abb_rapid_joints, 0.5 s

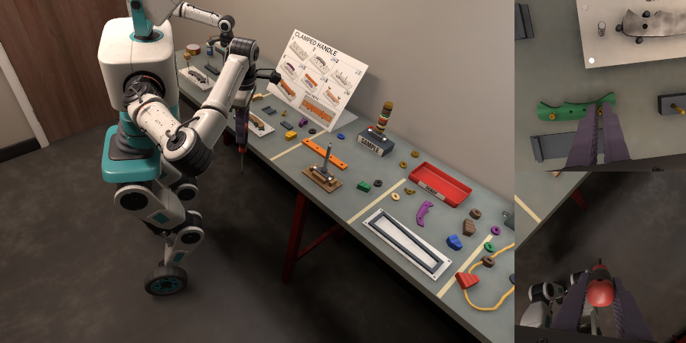R joints 116 71 -84 125 -64 110 -96, 315 -299 250, 0 0 -100, -42 -91 0, 33. L joints 85 83 -95 109 86 -81 -124, 382 432 31, 0 0 -100, -49 87 0, 8. Torso joints 322. Base. Camera 155 -1097 889, 19 69 -70, 98 -21 5
T_ROB_R: MoveAbsJ [116.1,71.4,-83.9,125.4,-64.4,109.7,-96.1], vmax, fine, tool0;
T_ROB_R: g_MoveTo 32.7;
T_ROB_L: MoveAbsJ [85.3,82.7,-95.4,108.8,86.2,-80.8,-124.4], vmax, fine, tool0;
T_ROB_L: g_MoveTo 8.0;
Set_torso [321.9];
Set_base [0.0,0.0,0.0];

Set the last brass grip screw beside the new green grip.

T_ROB_R: g_MoveTo 0.0;
T_ROB_L: MoveAbsJ [84.4,82.4,-95.9,108.5,85.7,-79.5,-124.3], vmax, fine, tool0;
T_ROB_L: g_MoveTo 5.6;
